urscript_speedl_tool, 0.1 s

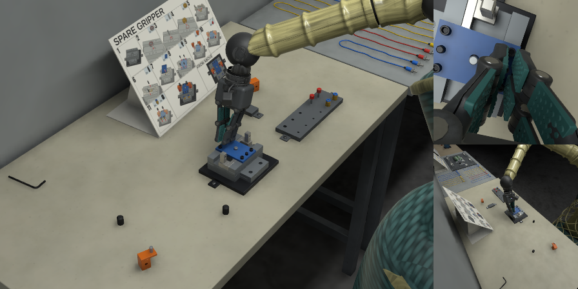R 27 1078 1374, -17 96 -24, -81 0 58, 8. Base. Camera 1164, 0 63 78, 100 0 0

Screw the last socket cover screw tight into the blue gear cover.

speedl(in_tool([0.001, 0.029, 0.000, -0.50, -0.02, 1.68]), a=5)
rq_move(255)
set_base([0.000, 0.000, 0.00])
